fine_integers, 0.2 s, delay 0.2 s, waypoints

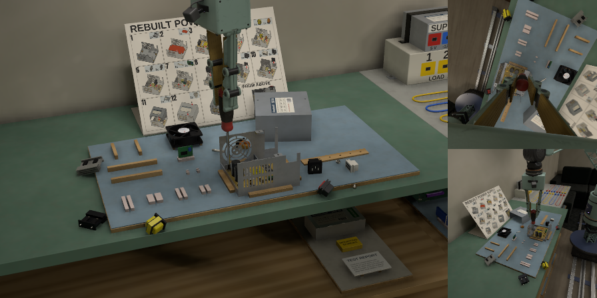R 838 617 211, -2 -1 -100, 98 -22 -2, 30. Base. Camera -223 1558 816, 67 -59 -46, -67 -74 -3
83757,61738,21064,-24504,-19589,345,3047,0,0,0

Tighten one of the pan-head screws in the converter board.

83799,61572,20760,-29470,-10590,298,2109,-8,-12,5
